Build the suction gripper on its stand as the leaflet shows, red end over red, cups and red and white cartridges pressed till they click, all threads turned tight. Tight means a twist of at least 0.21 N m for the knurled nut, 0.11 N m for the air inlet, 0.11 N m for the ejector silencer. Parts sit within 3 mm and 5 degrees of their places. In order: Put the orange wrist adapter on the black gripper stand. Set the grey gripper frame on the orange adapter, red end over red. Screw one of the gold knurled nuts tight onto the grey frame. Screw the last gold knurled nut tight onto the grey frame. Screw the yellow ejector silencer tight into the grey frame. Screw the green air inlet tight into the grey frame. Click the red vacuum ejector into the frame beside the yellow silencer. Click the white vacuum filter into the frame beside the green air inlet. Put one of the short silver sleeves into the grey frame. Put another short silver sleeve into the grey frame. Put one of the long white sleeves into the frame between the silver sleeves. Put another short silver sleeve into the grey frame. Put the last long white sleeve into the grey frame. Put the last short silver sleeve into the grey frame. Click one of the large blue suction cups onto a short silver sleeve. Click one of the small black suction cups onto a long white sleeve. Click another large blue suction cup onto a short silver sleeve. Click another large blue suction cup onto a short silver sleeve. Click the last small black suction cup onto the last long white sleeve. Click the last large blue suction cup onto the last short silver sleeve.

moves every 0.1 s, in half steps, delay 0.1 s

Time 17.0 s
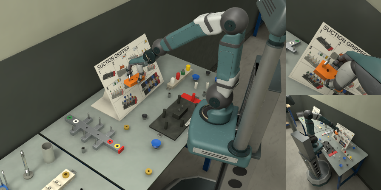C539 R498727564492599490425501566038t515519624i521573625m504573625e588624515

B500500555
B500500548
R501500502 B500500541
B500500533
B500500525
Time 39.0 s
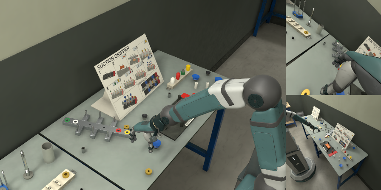C539 R507742470501600495425504566077t515501624i521592625m504592625e585630418

B566498467
B563498468
B560498470
B556498473
B551498475
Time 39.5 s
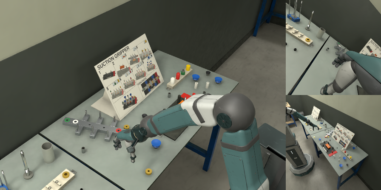C539 R491742459500600495434504575077t515501624i521592625m504592625e561630397

B547499478
B542499481
R500500500 B536499482
R500500500 B530499485
B525499489
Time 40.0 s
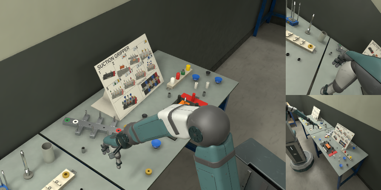C539 R479742452500600495440504580077t515501624i521592625m504592625e543630384

B519499491
B513499494
B506499497
hold
hold
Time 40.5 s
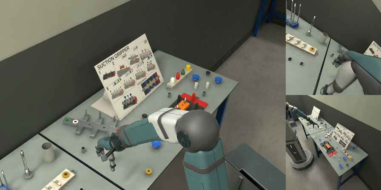C539 R475742450499600495442504581077t515501624i521592625m504592625e536630380

hold
hold
R497492517500502500500 B500500500
R492488534500504500500
R485494556500504500500
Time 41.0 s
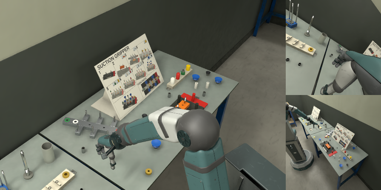C539 R475741452499600495443504582077t515501624i521592625m504592625e536630381

R481504573501506502500
R478512587501508502500
R477516595503508501500
R477516599503506501500
R477516599504506502500
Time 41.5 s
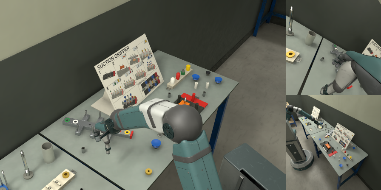C539 R469743474499600495448504585077t515501624i521592625m504592625e530637393

R476516598504506502500
R477516599504506502500
R476518600504506502500
R476518598503506501500
R477516595503506501500
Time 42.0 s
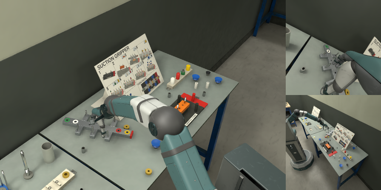C539 R462748501497600496452502588077t515501624i521592625m504592625e522654410

R479516591504504502500
R483516576504504502500
R487518559
R489518538
R494518521
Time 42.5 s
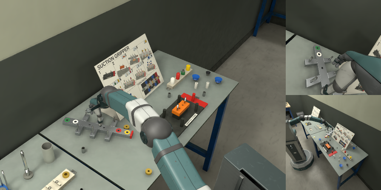C539 R457752522497600497455501589077t515501624i521592625m504592625e517676423

R498510508
R499504503
hold
hold
R500514500t500505500i500495500m500495500
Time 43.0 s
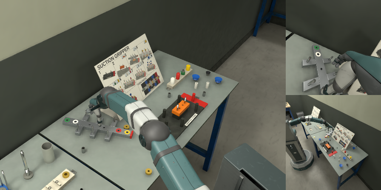C539 R456754523497600498455500589077t515501624i521592625m504592625e517681425

R498530501502498499500
R498542501502496499500i500495500m500495500
R498546501t500505500i500495500m500495500
R500540500500498500500t500505500i500495500m500495500
R500532500i500495500m500495500
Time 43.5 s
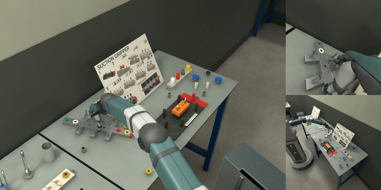C539 R456764524498600499454500589064t515507624i521585625m504586625e516686426

R500520500t500504500i500495500m500495500
R499512498500500500500t500504500i500495500m500495500
R500506500t500504500i500495500m500495500
Rt500501500i500499500m500499500
Rt501515499i500491499m500496499
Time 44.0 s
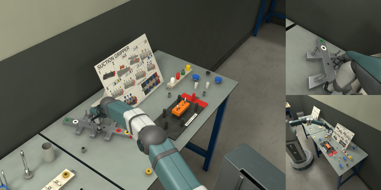C539 R456768524498600499454500589054t515511624i521580626m504580626e515689427

Rt502530494i500481496m500491497
Rt503541489i500474494m500487496
Rt502539489m500487497
Rt502540488i500473494m500484497
Ri500473493
hold
R499500498
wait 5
R498500497
hold
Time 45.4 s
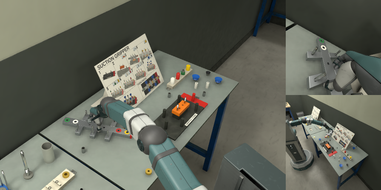C539 R456768524498600499454500589048t516515624i521578625m505578625e516689427

hold
R497482499
R498462497
R502436492
R509422482
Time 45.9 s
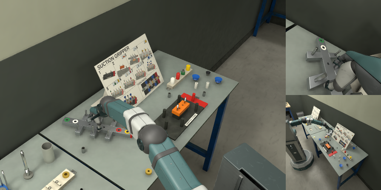C539 R456766524498600498454501589048t515515624i521578625m506578626e516687427

R522416464
R532422447
R538428438
R538432438
R536434442
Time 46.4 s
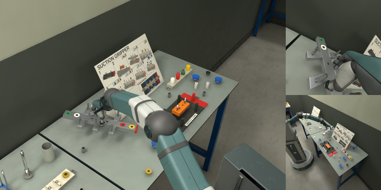C539 R462747513497600499454499589048t515515624i521577625m506578626e521663417

R535438445
R532448450
R524460460
R517478474
R512494485
